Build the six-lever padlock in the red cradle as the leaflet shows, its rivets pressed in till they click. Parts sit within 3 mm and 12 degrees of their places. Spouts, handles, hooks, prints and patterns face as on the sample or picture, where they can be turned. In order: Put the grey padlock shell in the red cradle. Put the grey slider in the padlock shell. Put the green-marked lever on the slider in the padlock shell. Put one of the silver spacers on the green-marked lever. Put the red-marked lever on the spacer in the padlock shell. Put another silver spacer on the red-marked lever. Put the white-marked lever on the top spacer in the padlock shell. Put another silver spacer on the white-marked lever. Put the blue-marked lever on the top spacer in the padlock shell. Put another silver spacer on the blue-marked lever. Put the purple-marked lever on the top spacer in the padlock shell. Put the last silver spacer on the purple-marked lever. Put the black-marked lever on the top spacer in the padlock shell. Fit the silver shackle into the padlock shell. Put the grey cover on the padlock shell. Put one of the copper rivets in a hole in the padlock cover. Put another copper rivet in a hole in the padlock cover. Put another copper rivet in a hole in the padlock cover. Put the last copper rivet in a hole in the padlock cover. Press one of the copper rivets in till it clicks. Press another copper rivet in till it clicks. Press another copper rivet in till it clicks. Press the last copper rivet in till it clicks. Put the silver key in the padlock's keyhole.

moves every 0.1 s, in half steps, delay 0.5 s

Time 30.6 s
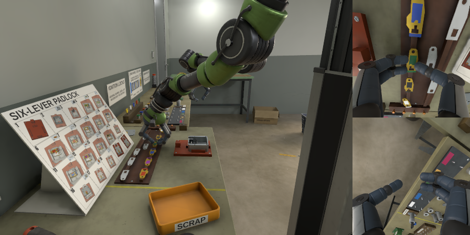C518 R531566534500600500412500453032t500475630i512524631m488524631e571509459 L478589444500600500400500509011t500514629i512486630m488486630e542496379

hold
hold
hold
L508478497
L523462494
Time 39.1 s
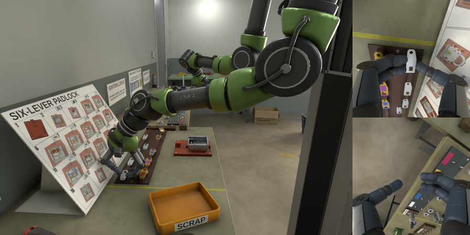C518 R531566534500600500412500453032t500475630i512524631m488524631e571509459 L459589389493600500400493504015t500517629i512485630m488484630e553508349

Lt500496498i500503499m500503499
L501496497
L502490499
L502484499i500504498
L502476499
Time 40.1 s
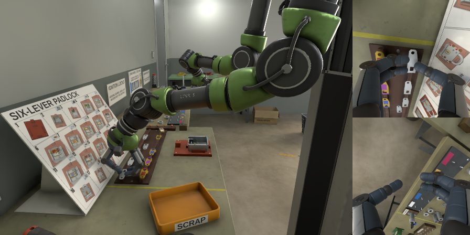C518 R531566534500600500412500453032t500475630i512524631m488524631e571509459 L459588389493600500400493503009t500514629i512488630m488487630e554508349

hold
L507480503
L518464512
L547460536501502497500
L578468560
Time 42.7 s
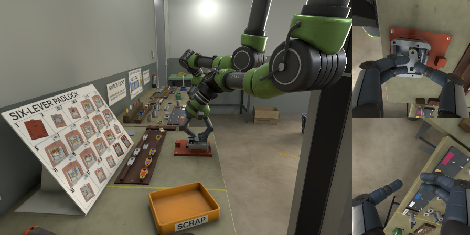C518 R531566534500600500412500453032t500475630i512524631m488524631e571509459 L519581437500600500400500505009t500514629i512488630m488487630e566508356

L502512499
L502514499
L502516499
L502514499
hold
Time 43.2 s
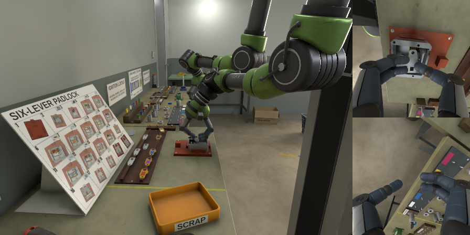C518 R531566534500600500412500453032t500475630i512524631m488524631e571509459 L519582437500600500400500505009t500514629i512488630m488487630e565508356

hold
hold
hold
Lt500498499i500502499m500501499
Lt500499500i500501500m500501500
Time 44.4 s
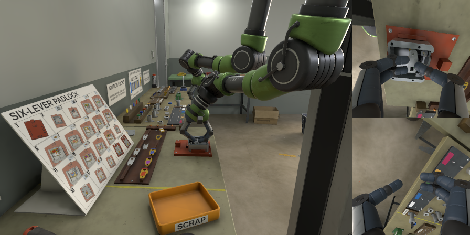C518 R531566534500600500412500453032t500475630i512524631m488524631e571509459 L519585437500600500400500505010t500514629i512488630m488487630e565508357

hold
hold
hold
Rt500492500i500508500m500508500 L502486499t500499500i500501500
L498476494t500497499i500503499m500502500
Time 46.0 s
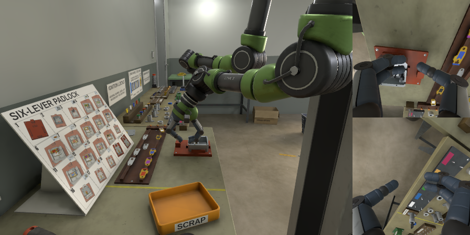C518 R531566534500600500412500453048t500467630i512532631m488532631e571509459 L506579423501600501400501506020t500519629i512482630m488481631e566509349

L408504401498502501500
L426514420
L448522441
L472522466
hold
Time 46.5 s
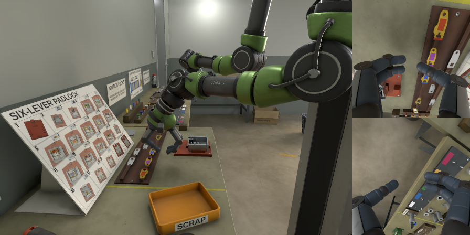C518 R531566534500600500412500453048t500467630i512532631m488532631e571509459 L487579404501600500400501507020t500519629i512482630m488481631e567510344

hold
hold
L502500499
hold
L502502499
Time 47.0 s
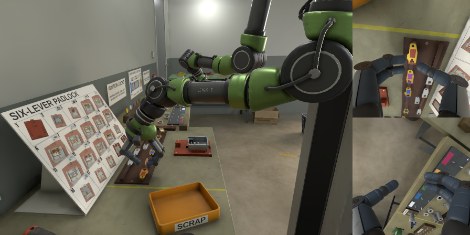C518 R531566534500600500412500453048t500467630i512532631m488532631e571509459 L474583391501600500400501508020t500519629i512482630m488481631e564509344

L502512499
L502524499501502502500
L502530499
L502530499
L502522499
L502516499
hold
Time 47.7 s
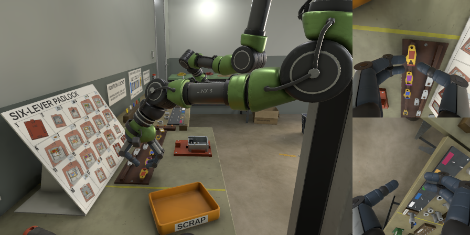C518 R531566534500600500412500453048t500467630i512532631m488532631e571509459 L474584391500600500400500508020t500519629i512482630m488481631e563509345

hold
hold
hold
Lt500496501i500505501m500505500
hold
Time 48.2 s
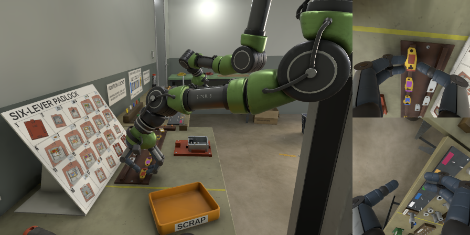C518 R531566534500600500412500453048t500467630i512532631m488532631e571509459 L474589391500600500400500509020t500519629i512482630m488481631e562509345

Lt500495500i500505500m500505500
Lt500500499i500500499m500505500
Lt500498498i500502498m500501499
Lt500496498i500504498m500502499
L502498496
L502492496t500497499i500503499m500501499
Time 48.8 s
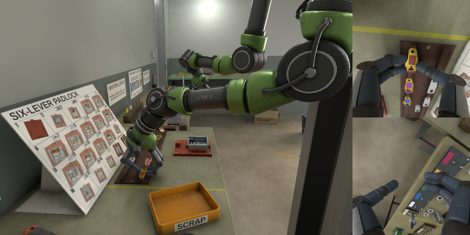C518 R531566534500600500412500453048t500467630i512532631m488532631e571509459 L474589391500600500400500509015t500517630i512484632m488485631e562509345

L502484496
L502476499
L502474499
hold
hold
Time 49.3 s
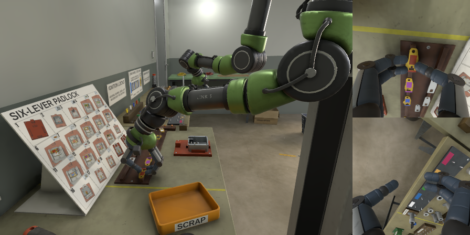C518 R531566534500600500412500453048t500467630i512532631m488532631e571509459 L474589391500600500400500509011t500515629i512486630m488487630e562509345

hold
hold
L507480503
L516462513
L543458541500498500500
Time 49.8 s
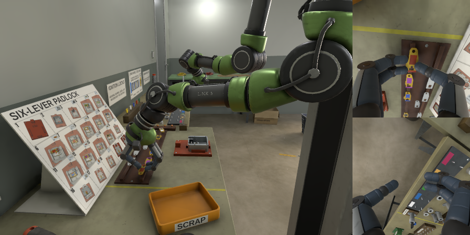C518 R531566534500600500412500453048t500467630i512532631m488532631e571509459 L474585391500600500400500509011t500515629i512486630m488487630e563509345

L569468569
L591482590500496500500
L601492601
L604496606502496499500
L604498606502496499500
L604498606
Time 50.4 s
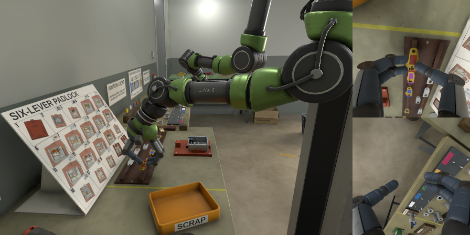C518 R531566534500600500412500453048t500467630i512532631m488532631e571509459 L476581393500600500400500508011t500515629i512486630m488487630e565509344

L606498604501496497500t500497498i500503499m500501500
L606498604t500496498
L602498602502496499500
L589502587
L571504568m500502499
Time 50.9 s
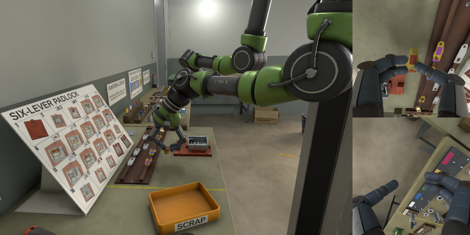C518 R531566534500600500412500453048t500467630i512532631m488532631e571509459 L494579412499600500400499506011t500515629i512486630m488487630e567509345

L546506542i500504498
L524504520
hold
Lt500497499i500503499m500501500
hold
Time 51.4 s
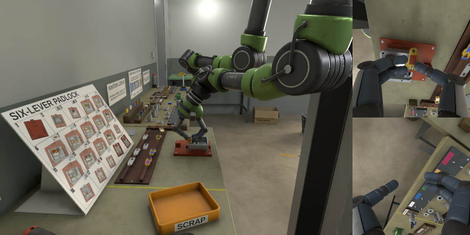C518 R531566534500600500412500453048t500467630i512532631m488532631e571509459 L514579432500600500400500504011t500514629i512485631m488487630e566509353

hold
L502504499500498500500t500497498
L501510497
L501512497
L501512497
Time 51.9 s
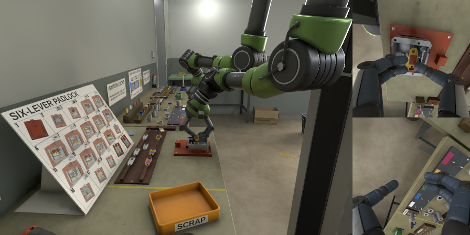C518 R531566534500600500412500453048t500467630i512532631m488532631e571509459 L520580438500600501400500503011t500515629i512486630m488487630e565508357

L502514499
L502516499
L503514498
hold
hold
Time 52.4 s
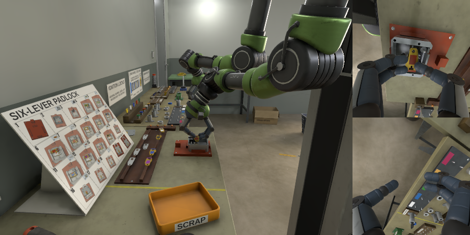C518 R531566534500600500412500453048t500467630i512532631m488532631e571509459 L519581438500600500400500503011t500514629i512485631m488487631e565508357

hold
hold
Lt500499499i500502499
L502498499t500499500i500501500m500501500
Lt500502500i500498500m500498500
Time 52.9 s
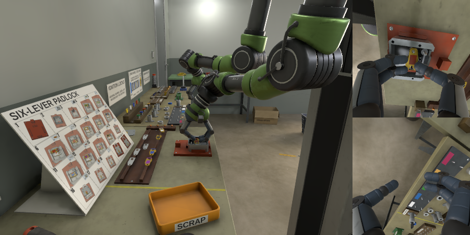C518 R531566534500600500412500453048t500467630i512532631m488532631e571509459 L519584438500600500400500503011t500514629i512485631m488487631e565508358

Lt500503500i500497500m500496500
Lt500504500i500496500m500495500
Lm500496500
hold
Lt500501500
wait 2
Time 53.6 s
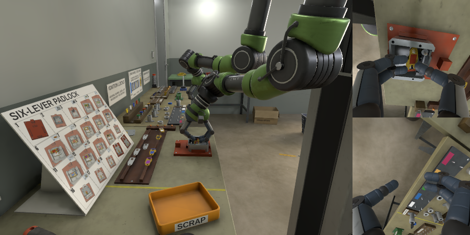C518 R531566534500600500412500453048t500467630i512532631m488532631e571509459 L520584438500600500400500503014t500516629i512484631m488486631e565508358

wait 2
R490498478508512504500 L501486497
R475498457516526513500 L501472497
R455498424524548525500 L501446497500498500500
R441498400528564537500 L504426492501496502500
R432498384525574546500 L513412469507490503500
R429500376516576555500 L524412443513484505500
R429498376505576560500 L538434411516480506500
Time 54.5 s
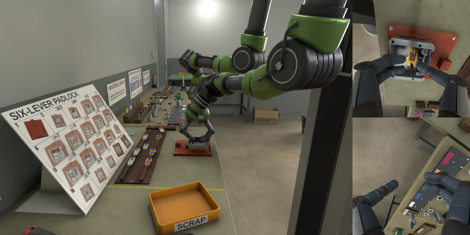C518 R530566533499600501411500454048t500467630i512532631m488532631e571509459 L519584438500600500400500503020t500519629i512482631m488482631e565508358

R428498375491574562500 L547460388517478508500
R427498376478572559500 L552482374518476509500
R423500378465570555500 L553494372518476509500
R422500379454568549500 L545498389516478509500
R420498380445566540500 L535500410513484505500
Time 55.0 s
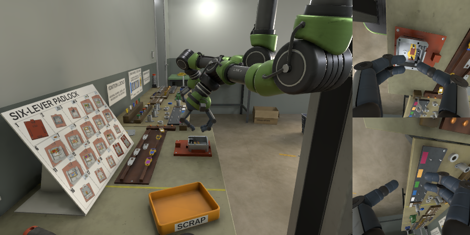C518 R519566516481596521402483490048t500467630i512532631m488532631e580510449 L521571435499600503400499498020t500519629i512482631m488482631e567509352

R420498380437566529500 L523500445508490504500
R418498381435566518500 L512500472
R416498381433568505500
R416498381435568494500
R414496382439570481500
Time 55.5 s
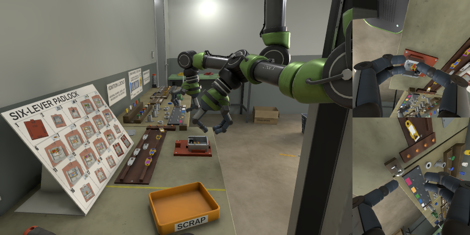C518 R503566492457587525422451539048t500467630i512532631m488532631e589509444 L530566413492599515402494483020t500519629i512482631m488482631e576508325

R415498379446572471500
R414508382454576461500
R419524386463578453500
R432556408472580449500
R453586435484578448500
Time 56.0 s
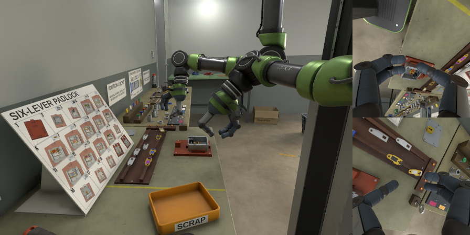C518 R488566469456589510457469585048t500467630i512532631m488532631e585509447 L532566406489598518403493478020t500519629i512482631m488482631e577507317

R472596463491558462500
R487588485497534478500
R497558495
hold
hold
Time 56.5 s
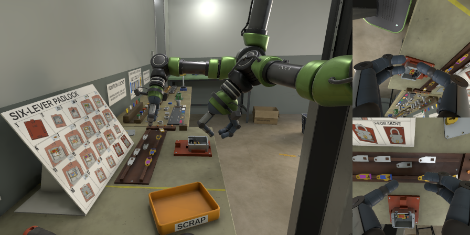C518 R472569447483598499502501600048t500467630i512532631m488532631e568509452 L532566406489598518403493478020t500519629i512482631m488482631e577507317

hold
hold
hold
hold
R501500502
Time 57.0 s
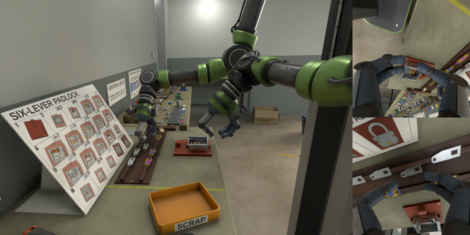C518 R469584442500600498528502596048t500467630i512532631m488532631e558507452 L532566406489598518403493478020t500519629i512482631m488482631e577507317

L503500501
R501498502
hold
R500498500
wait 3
R502512499
R502526499
R503532498
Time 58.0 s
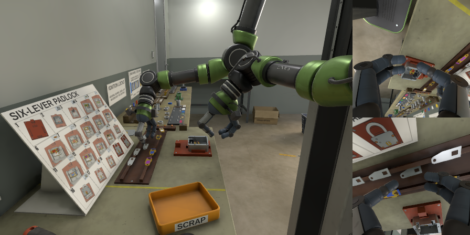C518 R469585443499600498528502596048t500467630i512532631m488532631e557507452 L532566406489598518403493478020t500519629i512482631m488482631e577507317

R502530499
R503524501
R503520501
hold
R502506499
hold
